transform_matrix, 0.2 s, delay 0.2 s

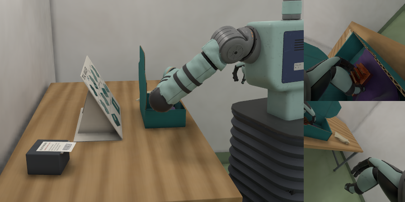R 431 -116 152, 9 2 -100, 98 18 9, 28, tips 12 19 105, 18 60 105, 4 60 106. L 501 257 38, 1 14 -99, -99 10 0, 39, tips 13 -13 105, 17 -64 105, 3 -64 105. Base. Camera -988 999 600, 87 -40 -30, -42 -91 0
right matrix: -0.182 0.979 0.091 0.431 0.983 0.181 0.019 -0.116 0.002 0.093 -0.996 0.152; gripper: 0.028; thumb: 0.012 0.019 0.105; index: 0.018 0.060 0.105; middle: 0.004 0.060 0.106
left matrix: -0.103 -0.995 0.010 0.501 -0.985 0.103 0.136 0.257 -0.136 0.004 -0.991 0.038; gripper: 0.039; thumb: 0.013 -0.013 0.105; index: 0.017 -0.064 0.105; middle: 0.003 -0.064 0.105
base: 0.000 0.000 0.000

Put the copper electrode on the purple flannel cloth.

right middle: 0.004 0.060 0.105
left matrix: -0.103 -0.995 0.012 0.500 -0.985 0.104 0.135 0.257 -0.135 0.002 -0.991 0.021; gripper: 0.024; thumb: 0.015 -0.049 0.093; index: 0.018 -0.041 0.099; middle: 0.004 -0.052 0.102
